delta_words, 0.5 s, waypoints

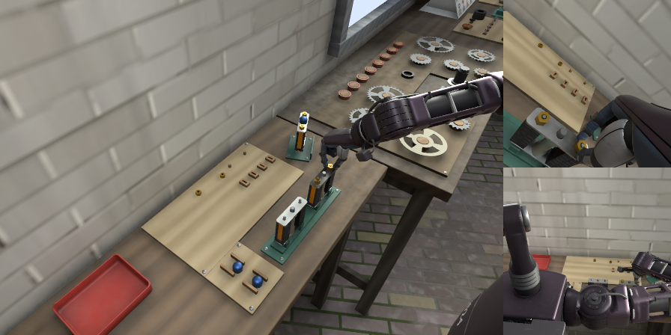R 189 565 584, -1 100 1, -73 -1 68, 1, tips 7 30 105, 16 49 106, 6 38 58, -9 35 52, -18 34 47. Base. Camera 1536, 0 70 71, 100 -1 0

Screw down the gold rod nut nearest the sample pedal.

R right 0 open 8t502494500i500505500m500500499r500500500l500500500 B500500500
